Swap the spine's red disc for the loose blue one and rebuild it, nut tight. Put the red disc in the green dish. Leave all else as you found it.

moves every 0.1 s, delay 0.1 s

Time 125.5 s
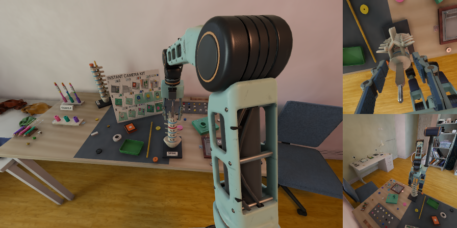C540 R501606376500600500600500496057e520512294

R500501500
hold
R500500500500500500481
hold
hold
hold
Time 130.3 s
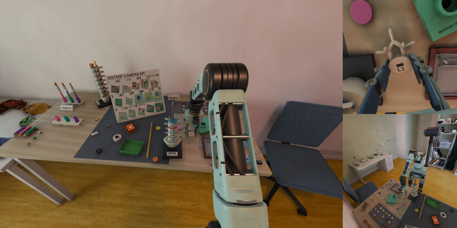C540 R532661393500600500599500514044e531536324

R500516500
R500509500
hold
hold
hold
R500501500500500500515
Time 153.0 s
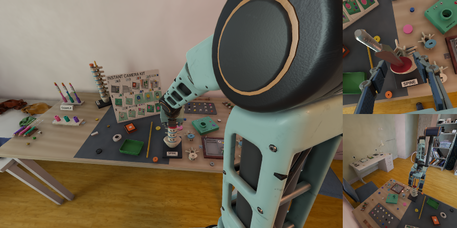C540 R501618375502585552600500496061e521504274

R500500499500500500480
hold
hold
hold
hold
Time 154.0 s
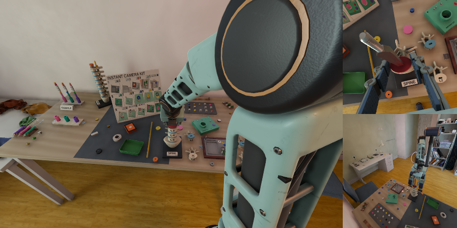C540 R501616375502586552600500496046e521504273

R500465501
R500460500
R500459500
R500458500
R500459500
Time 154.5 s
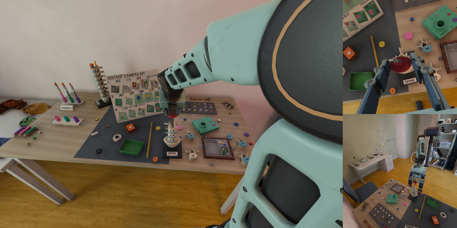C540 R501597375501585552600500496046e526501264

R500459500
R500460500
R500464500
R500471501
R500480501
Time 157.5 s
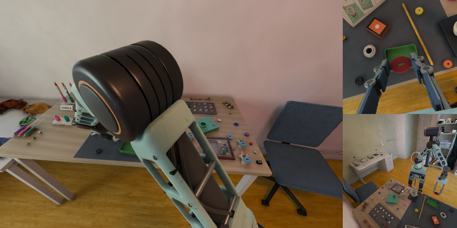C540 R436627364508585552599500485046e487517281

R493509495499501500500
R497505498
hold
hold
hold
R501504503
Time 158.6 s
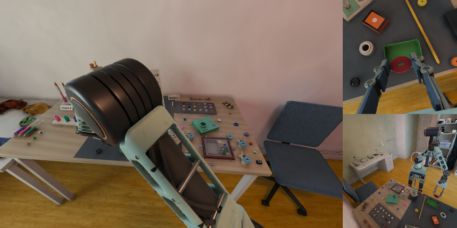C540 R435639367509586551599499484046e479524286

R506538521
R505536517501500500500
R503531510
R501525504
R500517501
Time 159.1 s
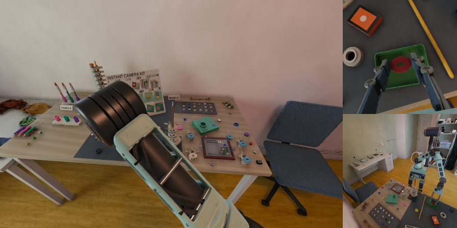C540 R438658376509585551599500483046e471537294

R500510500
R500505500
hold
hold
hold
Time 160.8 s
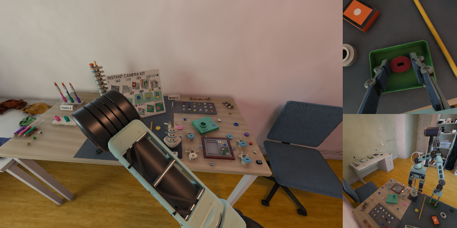C540 R438665377509585552599500483046e468541295

R500500500500501500507
hold
hold
R500498500
R500491500
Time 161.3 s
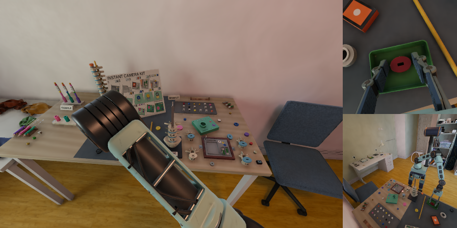C540 R438665377509585552598500482054e468541295

R500483500
R501476500500501500500
R504473504500504500507
R511473514500508500500
R520474525500512500500
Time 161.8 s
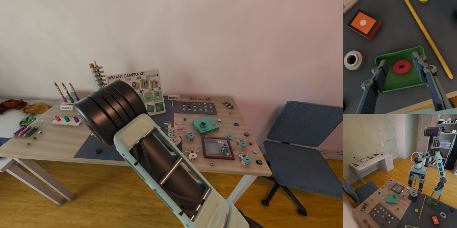C540 R439654378511585551598500478058e472535294

R527477534500515500500
R532480537500516500500
R535482538500515500500
R538483538500515500500
R539484536500515500500
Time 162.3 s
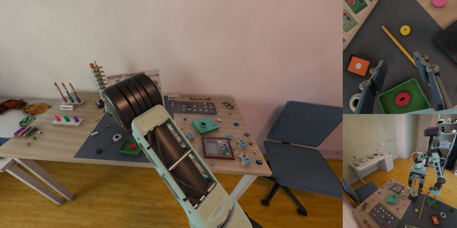C540 R456642396524585546588500453061e479535302

R540485534500516500500
R543486531501516499500
R545487528501516499500
R547489524500515500500
R550490520500515500500
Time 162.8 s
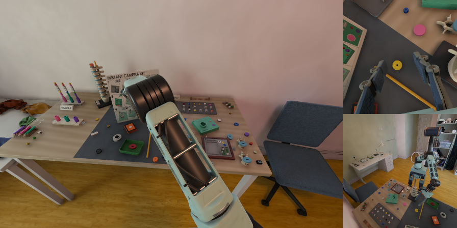C540 R479634413537585537570500429061e486541313

R553491515501515500500
R554493510501515500500
R555495505500515499500
R555498501500515499500e520499510
R555500496500515500500
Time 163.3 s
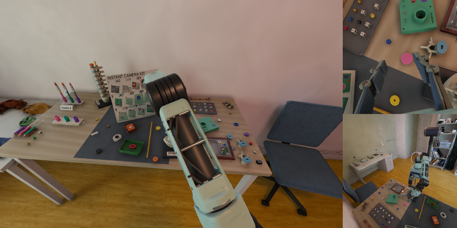C540 R508631418546585525548500412061e495543320

R554501492500514500500
R554503490500514500500
R553505489500514500500
R553506487500513499500
R553508486500513499500
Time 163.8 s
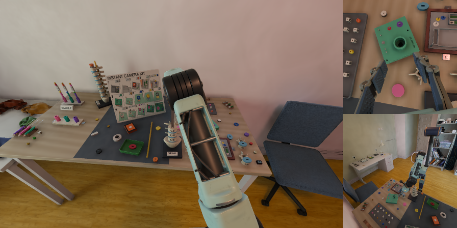C540 R537633413550585512523500403061e506541323

R553509485500513500500
R552511485500512500500
R552512485500511500500
R550513485500511500500
R551515485500510499500
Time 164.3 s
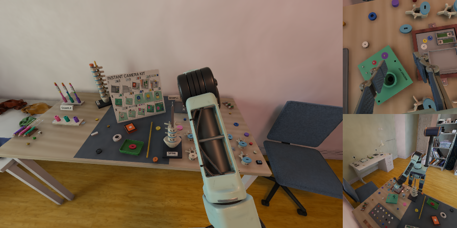C540 R562638406552586502503500400061e515541326

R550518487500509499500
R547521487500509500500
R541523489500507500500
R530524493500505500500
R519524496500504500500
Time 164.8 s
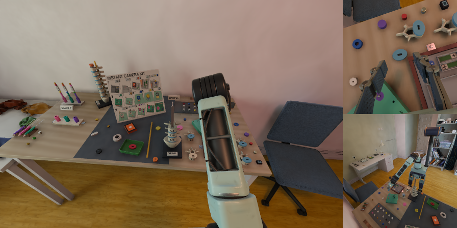C540 R590649398552585492485500401061e526547331

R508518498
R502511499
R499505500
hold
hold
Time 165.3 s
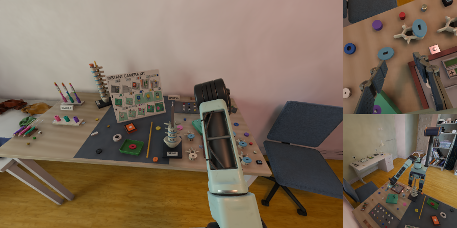C540 R593656397551585490482500402061e529552334

hold
R502495501500499500500
R506491504500498500500
R512485508500497500500
R516483513500496500500
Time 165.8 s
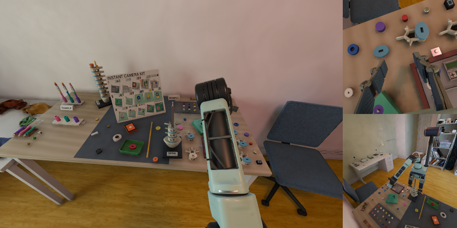C540 R595654398552585491484500401061e530551334

R520490516500496500500
R521502517500497500500
R518511514500498500500
R512515509
R505513505501499500500
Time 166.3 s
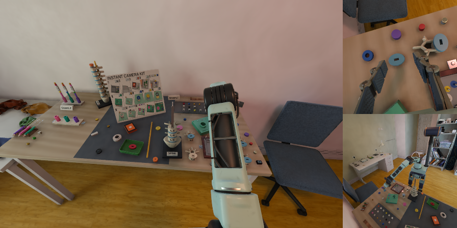C540 R605653405552585494489499401061e537557335

R502509502
R500504500
hold
hold
hold
R504502501500501500496
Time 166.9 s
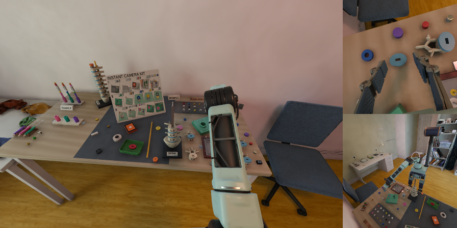C540 R606656406552585495490500401061e539560337

R509505503500502500500
R512512504500502500500
R511516503500502500500
R507517502
R503515501500501500500
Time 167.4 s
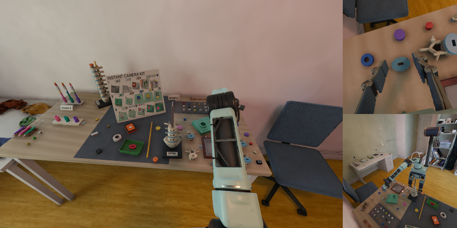C540 R610660407552585493487500401057e542566338

R500511500
R500506500
hold
hold
R500500500500500500484
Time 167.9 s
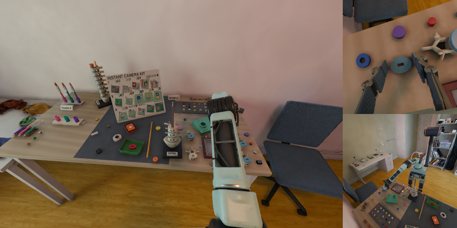C540 R611666408552585492486500401057e543571339

hold
hold
hold
hold
R500500500500500500492
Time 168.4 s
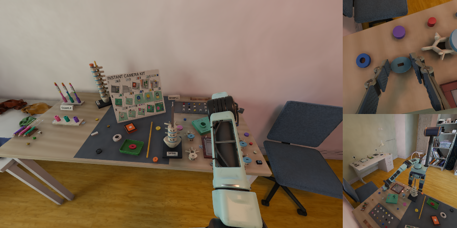C540 R611666408552585492486500401047e543571339

hold
hold
Re496501500
Re492503501
R500494500
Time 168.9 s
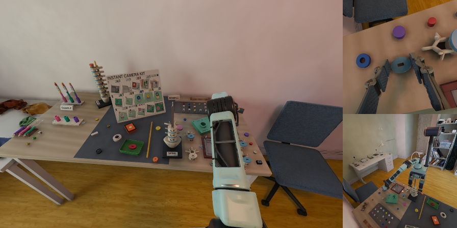C540 R611665408552585493486500401046e543571339

R499487500
R496478499500497500500
R489473497500494500500
R478467493500491500500
R468464490500487500500
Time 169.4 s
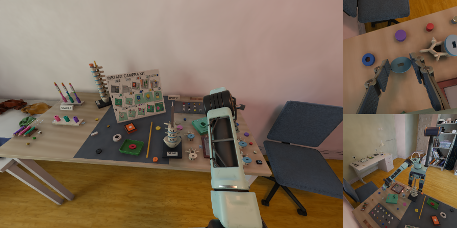C540 R608657407552585495491500400046e538563338

R462462487499484500500
R461463486499483500500
R462464487499483500500
R462464487499482500500
R462464488499482500500
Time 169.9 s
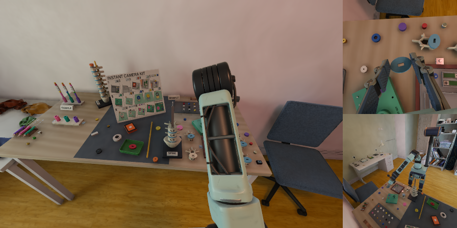C540 R589637401551585511520501402046e524535323

R463464488499482501500
R466464489499482501500
R468464490499481500500
R468463491499481500500
R469462491500482500500
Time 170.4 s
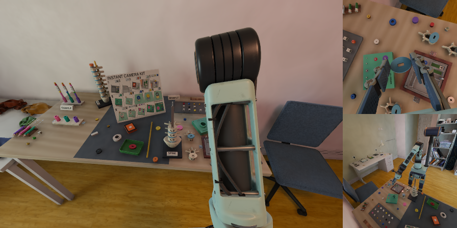C540 R570618395545585528553500415046e520516301

R469461491500482500500
R469462491499481501500
R467463491499481501500
R465465490499482500500
R460466489500481500500
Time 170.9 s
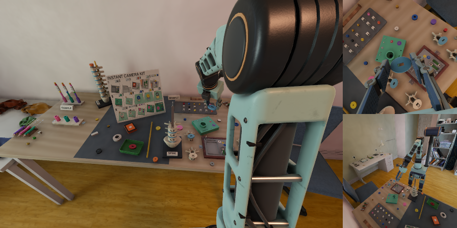C540 R554599391533585540577500436046e525505280

R457469488500481500500
R455472487500482501500
R454474486499483501500
R453476486499484500500
R452477486500484500500
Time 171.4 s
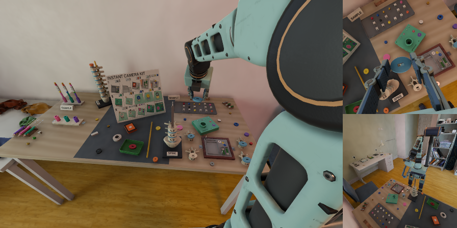C540 R529580383516585550595500469046e528501264

R453479485500486501500
R457482486499488501500
R463487489499491500500
R472492492500494500500
R484499495500496500500
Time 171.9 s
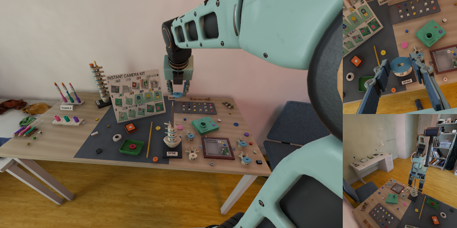C540 R505570376504585552600500493046e529501257

R493505497
R499506500
hold
hold
hold
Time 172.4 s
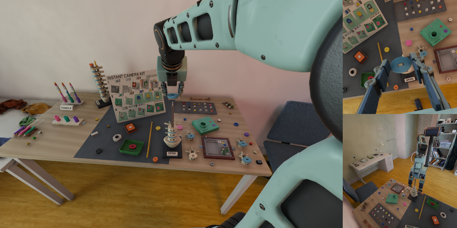C540 R501571375502585552600500497046e529501257

R500501500
R500504500
R500505500
R500505500
R500506500
R500506500
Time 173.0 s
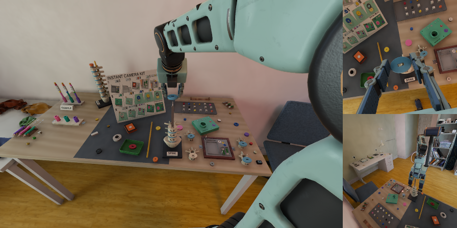C540 R501573375502585552600500496046e529501257

R500506500
R500506500
R500506500
R500505500500501500500
R500505500
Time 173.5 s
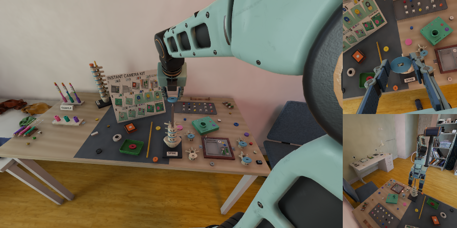C540 R501576375502585552600500496046e529501258

R500506500
R500506500
R500505500
hold
R500501500
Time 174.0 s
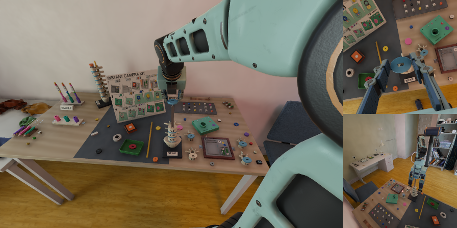C540 R501579375503585552600500495046e528501258

hold
hold
R500502501498500501500
R500505502496500501500
R501509502495500500500
R501511502496500500500
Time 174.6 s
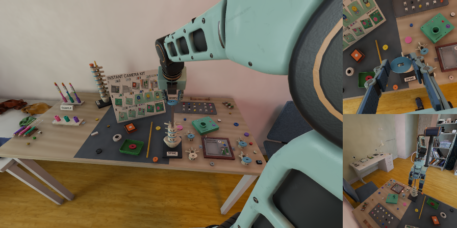C540 R500580375502587549600500496046e528501260

R500510502
R500507502
hold
hold
hold
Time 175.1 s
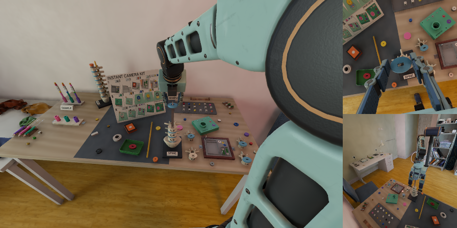C540 R501584376502589546600500495046e527501263

R500508500504500499500
R500517499506500499500
R499528499505499500500
R499534499503499501500
R500539500501500500500
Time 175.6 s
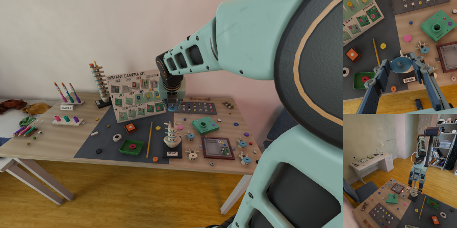C540 R501590375502586551600500496046e527501262

R500538500
R500536500
R500534500
R500528499
R500522499
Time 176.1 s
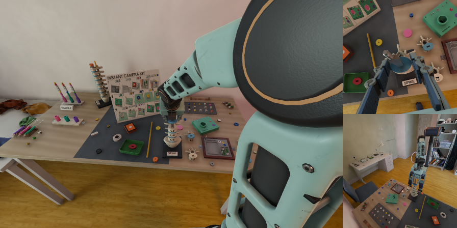C540 R501610375503585552600500496046e523503270

R500514500
R501509500
hold
hold
R500500500
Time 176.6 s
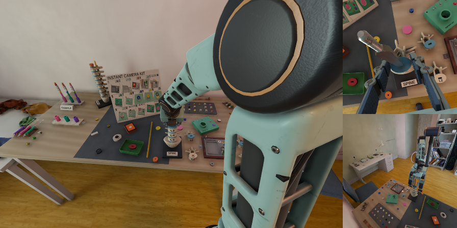C540 R501618375502585552600500496046e521504273

hold
hold
R500502500
R500505499
R500500500
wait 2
